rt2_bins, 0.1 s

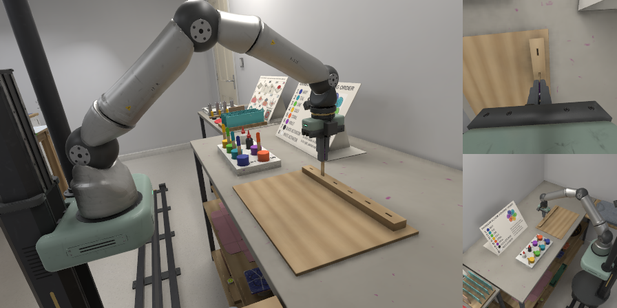R 651 -62 89, 0 0 -100, 100 0 0, 2. Base. Camera 208 -686 383, 24 91 -33, 95 -29 -11

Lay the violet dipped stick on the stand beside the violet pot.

0 128 130 138 128 128 126 255 128 128 128
